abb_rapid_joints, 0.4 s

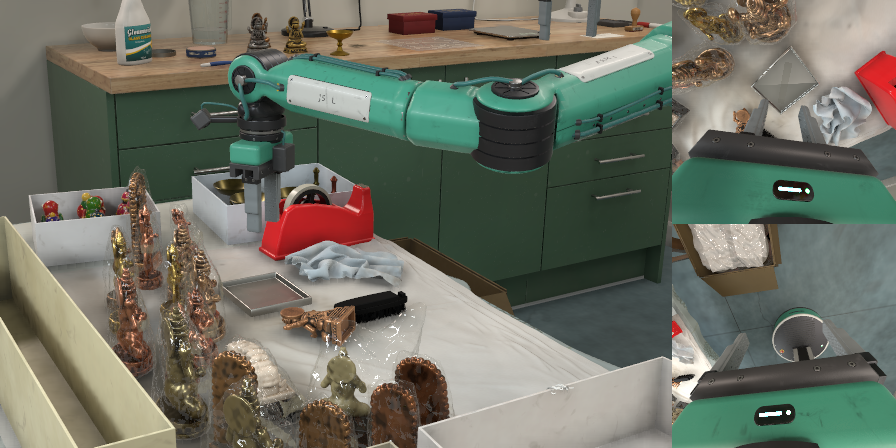R joints 106 7 -87 80 -75 97 -106, 574 70 327, 0 0 -100, 0 -100 0, 110. L joints -40 77 50 71 77 -96 9, 348 840 125, -1 1 -100, 61 -80 -1, 46. Torso joints 551. Camera -891 1421 561, 83 -47 -31, -49 -87 1
T_ROB_R: MoveAbsJ [106.3,7.2,-87.1,80.1,-74.8,97.4,-105.7], vmax, fine, tool0;
T_ROB_R: g_MoveTo 110.0;
T_ROB_L: MoveAbsJ [-39.7,77.0,49.8,71.3,77.0,-95.6,8.8], vmax, fine, tool0;
T_ROB_L: g_MoveTo 45.5;
Set_torso [550.9];

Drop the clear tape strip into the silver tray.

T_ROB_R: MoveAbsJ [106.4,7.2,-87.1,80.1,-74.7,97.5,-105.7], vmax, fine, tool0;
T_ROB_L: MoveAbsJ [-40.9,77.4,51.0,71.3,77.4,-95.9,8.9], vmax, fine, tool0;
